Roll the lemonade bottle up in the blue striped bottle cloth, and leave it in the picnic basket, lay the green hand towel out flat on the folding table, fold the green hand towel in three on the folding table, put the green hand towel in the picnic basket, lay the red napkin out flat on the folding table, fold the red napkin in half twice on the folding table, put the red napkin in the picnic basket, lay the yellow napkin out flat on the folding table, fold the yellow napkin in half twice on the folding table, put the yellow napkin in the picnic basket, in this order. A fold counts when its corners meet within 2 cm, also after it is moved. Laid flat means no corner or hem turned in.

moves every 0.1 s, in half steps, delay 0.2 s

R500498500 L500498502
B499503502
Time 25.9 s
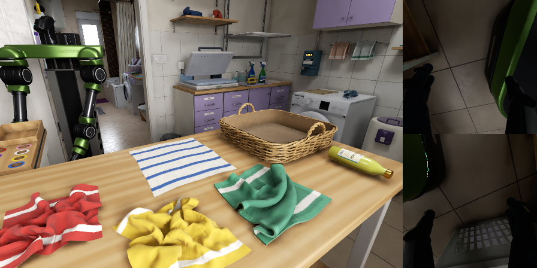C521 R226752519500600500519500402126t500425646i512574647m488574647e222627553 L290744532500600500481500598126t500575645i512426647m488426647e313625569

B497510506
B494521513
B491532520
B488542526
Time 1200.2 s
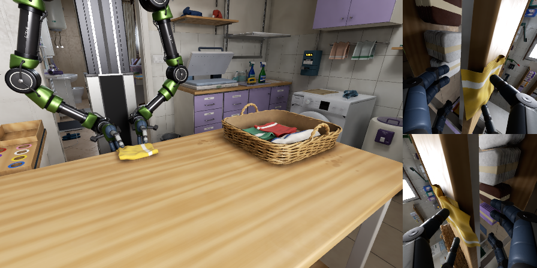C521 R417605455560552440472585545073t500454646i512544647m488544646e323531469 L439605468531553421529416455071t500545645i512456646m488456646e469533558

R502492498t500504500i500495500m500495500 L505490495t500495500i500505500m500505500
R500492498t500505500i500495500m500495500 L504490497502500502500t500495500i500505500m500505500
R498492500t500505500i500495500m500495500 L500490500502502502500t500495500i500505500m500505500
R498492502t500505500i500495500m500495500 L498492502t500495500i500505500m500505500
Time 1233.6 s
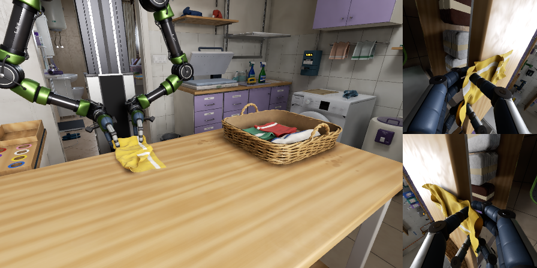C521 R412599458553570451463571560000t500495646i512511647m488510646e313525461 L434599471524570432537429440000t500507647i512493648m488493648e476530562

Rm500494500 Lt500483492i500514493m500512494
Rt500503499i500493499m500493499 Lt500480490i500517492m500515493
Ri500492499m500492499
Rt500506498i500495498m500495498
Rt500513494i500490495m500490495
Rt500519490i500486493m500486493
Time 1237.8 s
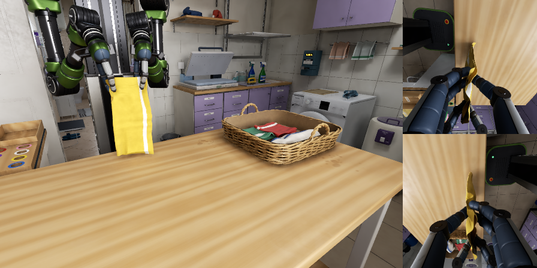C521 R426532436519598505447506585000t500495647i512507648m488506648e353537483 L447532449489599487553495415000t500506647i512495648m488495647e446537534

R503450493509500505500 L505450493509500505500
R501464496 L503464495
R500478498
R500490500
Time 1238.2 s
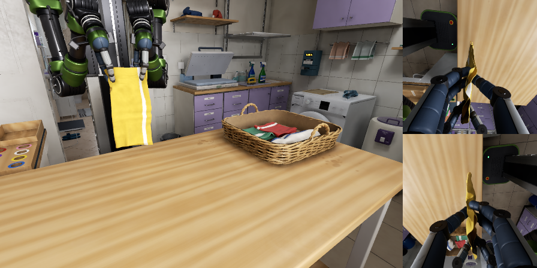C521 R427523434517598510447500585000t500495647i512507648m488506648e364536475 L449523448487599492553500415000t500506647i512495648m488495647e446535522

hold
hold
hold
hold
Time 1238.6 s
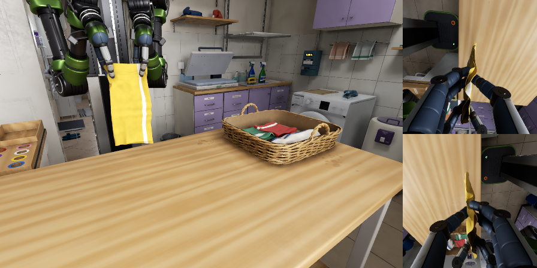C521 R427521434516598512447498585000t500495647i512507648m488506648e367535473 L449521447486599493553502415000t500506647i512495648m488495647e446534518

hold
hold
hold
hold
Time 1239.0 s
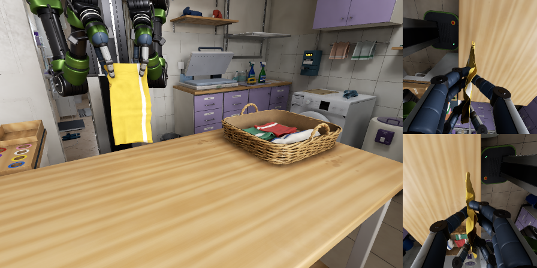C521 R427521434516598512447498585000t500495647i512507648m488506648e368535473 L449521447486599493553502415000t500506647i512495648m488495647e447534518

hold
hold
hold
hold
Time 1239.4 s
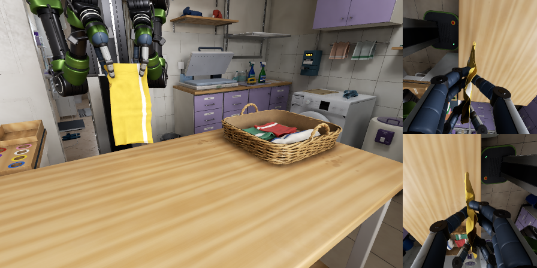C521 R427521434516598512447498585000t500495647i512507648m488506648e368535473 L449521447486599493553502415000t500506647i512495648m488495647e447534518

hold
hold
hold
R497510507 L497510507
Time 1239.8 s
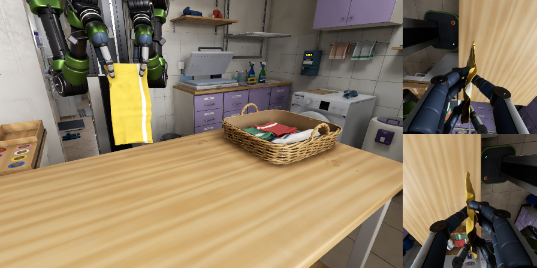C521 R427521434516598512447498585000t500495647i512507648m488506648e368535473 L449521447486599493553502415000t500506647i512495648m488495647e446534518

R495522509500500502500 L495522509
R494532511 L493530509502500502500
R493534509502500502500 L495532509
R495532507 L497532507
R498532502502500502500 L499532504502500502500
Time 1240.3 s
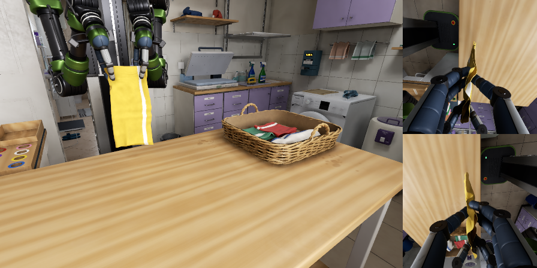C521 R427524434515598512447498585000t500495647i512507648m488506648e365535474 L448524448486599494553502415000t500506647i512495648m488495647e446535521

R502530498502500502500 L502532500
R503530495 L505528495502500502500
R507526491502500502500 L507526491502500502500
R508524488504500501500 L508524488504500501500
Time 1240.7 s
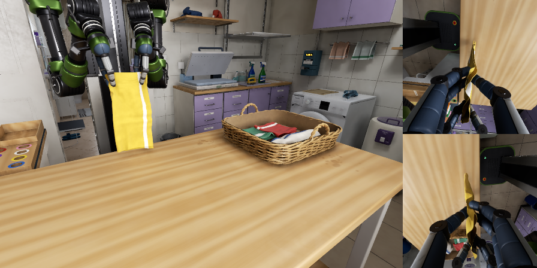C521 R426529435514598513447496585000t500495647i512507648m488506648e361536477 L448529448485599495553504415000t500506647i512495648m488495647e446535525

R509520482505500503500 L510522484505500503500
R513518480505500503500 L513520480505500503500
R514518475505500503500 L516518475505500503500
R516518473507500503500 L518518473505500503500
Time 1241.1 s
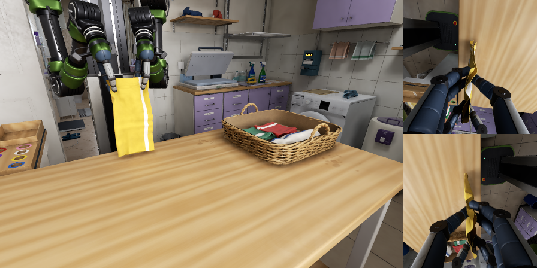C521 R428533433513598515447494585000t500495647i512507648m488506648e361536477 L449533446484599497552506415000t500506647i512495648m488495647e447535526

R516520473507500503500 L518518473507500503500
R516520473507500505500 L516520475507500503500
R516522473507500505500 L516522475507500505500
R516524473 L516522475507500505500
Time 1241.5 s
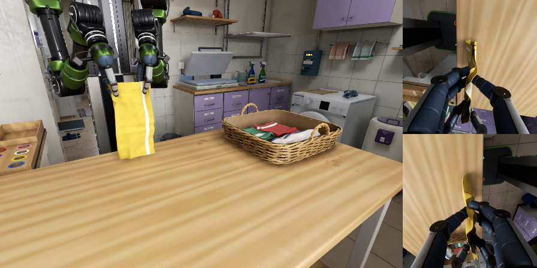C521 R430536429511598519447490584000t500495647i512507648m488506648e364536475 L452536442482598500552510415000t500506647i512495648m488495647e448535523

R518524473507500503500 L518524473
R518526475507500503500 L518526473507500503500
R516526475 L518526473505500503500
R514526475505500503500 L516526475505500503500
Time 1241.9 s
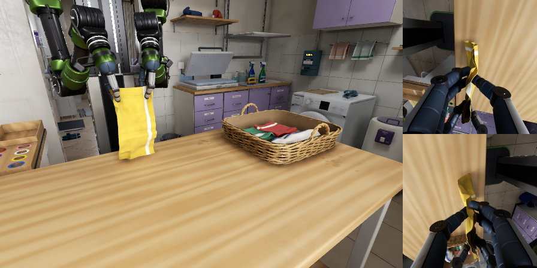C521 R433540424509597522448486584000t500495647i512507648m488506648e366535472 L455540438479598504552515416000t500506647i512495648m488495647e449534519

R514526475 L516528477
R514528475503500504500 L514528477502498502500
R514528477502502502500 L514528477502498502500
R514528477502502502500 L514528477502500502500
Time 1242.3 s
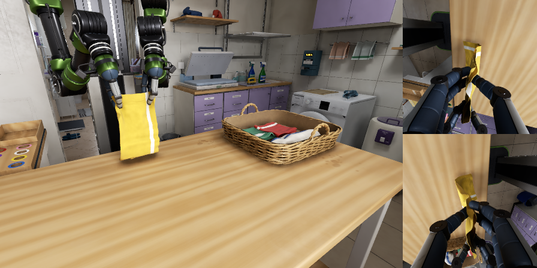C521 R436544420507597525448482583000t500495647i512507648m488506648e369534469 L457544433477597507552518416000t500506647i512495648m488495647e450533516

R514528477 L516528477502500502500
R514530477502500502500 L516530477
R514530475500500500500 L516528477
R514530475 L514528477
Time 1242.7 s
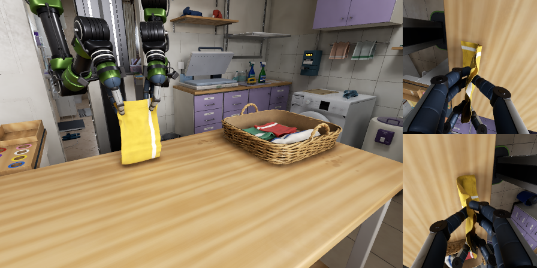C521 R438549416506596527449480583000t500495647i512507648m488506648e370534467 L460549429476597509552520417000t500506647i512495648m488495647e451533514

R514528475498500498500 L514528475498500498500
R514528475496500499500 L514528475495500497500
R514528477495500497500 L514530477
R513528478495500497500 L515528479495500497500
